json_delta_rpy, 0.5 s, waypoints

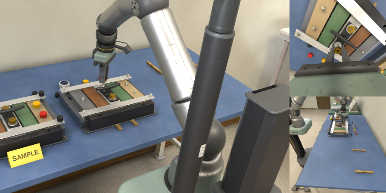R 601 -10 886, 0 0 -100, -64 76 0, 22. Base. Camera -492 622 1592, 68 -52 -52, -55 -83 11

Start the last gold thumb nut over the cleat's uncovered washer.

{"arm": {"position": {"x": 0.0, "y": 0.0, "z": -10.0}, "rotation": {"roll": 0.0, "pitch": -0.2, "yaw": 0.0}, "grip": 0.09}, "base": {"forward": 0.0, "left": -0.6, "turn_left": 0.0}}
